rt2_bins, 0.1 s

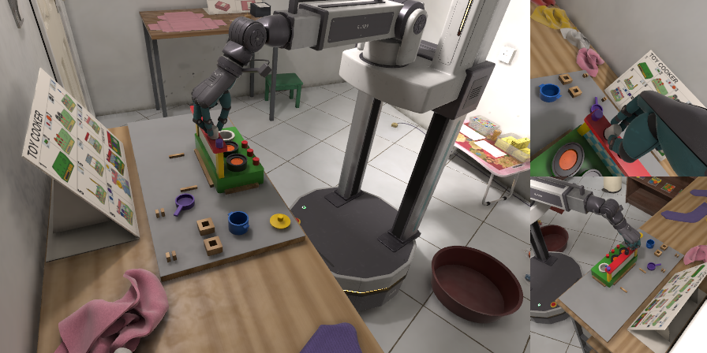R 709 28 1022, 0 0 -100, 100 5 0, 14, tips 15 33 121, 24 63 123, 6 61 123, -8 28 64, -17 31 57. Base. Camera 1080 712 1473, -49 -62 -61, -81 59 4

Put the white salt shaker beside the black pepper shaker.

0 128 128 127 128 128 128 255 128 128 128 128 128 128 128 128 128 128 128 128 128 128 128 128 128 128
